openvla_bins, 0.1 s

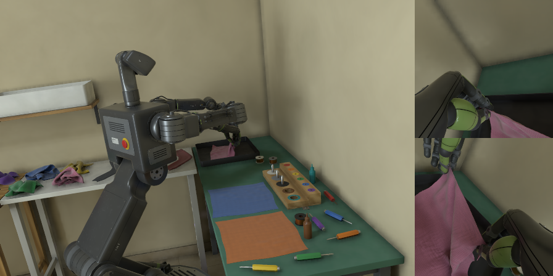R 142 30 1877, 23 88 42, 85 -39 36, 0, tips 16 47 123, 22 53 127, 3 45 125, -13 47 122, -28 49 109. L 164 -56 2035, 32 92 21, -78 39 -49, 0, tips 12 -44 124, 22 -51 126, 2 -49 125, -13 -47 122, -28 -48 109. Base. Camera 663, -12 -95 -29

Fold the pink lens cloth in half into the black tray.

127 129 128 128 128 128 1 128 128 128 128 128 128 128 128 128 128 128 128 128 128 128 127 129 128 129 128 127 0 128 128 128 128 128 128 128 128 128 128 128 128 128 128 128 128 128 128
